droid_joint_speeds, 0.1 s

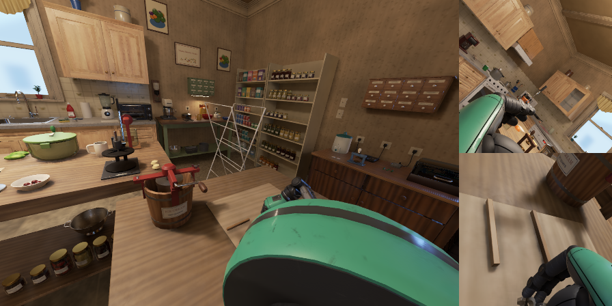R joints -26 43 67 67 81 -92 -84, 162 -686 848, 0 0 -100, 91 41 0, 10, tips 15 31 125, 24 56 126, 6 55 125, -10 41 57, -21 40 52. L joints 17 -4 13 134 13 -45 67, 530 254 1245, 83 -54 9, -51 -82 -25, 96, tips 15 12 123, 21 -106 124, 4 -106 125, -13 -107 122, -28 -104 102. Torso joints 283. Base. Head -60 18. Camera 76 -82 1386, 45 -82 -35, -86 -50 7

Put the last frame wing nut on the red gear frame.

[-0.06, -0.05, 0.10, 0.62, 0.12, -0.05, 0.43, 1.00, 0.000, 0.000, 0.000, 0.000, 0.000, 0.000, 0.000, 0.000, 0.000, 0.000, 0.000, 0.000, 0.000, 0.000, 0.000, 0.00, -0.01, -0.01, 0.00, -0.01, 0.00, 0.00, 0.00, 0.000, 0.000, 0.000, 0.000, 0.000, 0.000, 0.000, 0.000, 0.000, 0.000, 0.000, 0.000, 0.000, 0.000, 0.000, 0.001, 0.000, 0.000, 0.00, 0.00, 0.00]
